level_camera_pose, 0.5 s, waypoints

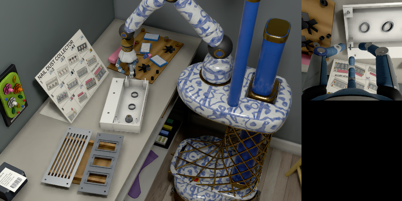R -128 1342 1544, -2 100 0, -64 -1 -77, 40, tips 0 -27 146, 25 14 146, -24 14 146. Base. Camera 1462, -1 71 71, 100 1 0
R468836636498600500436499423040t500500500i500500500m500500500 B500500500

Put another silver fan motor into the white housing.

R467837668499600501417500445040
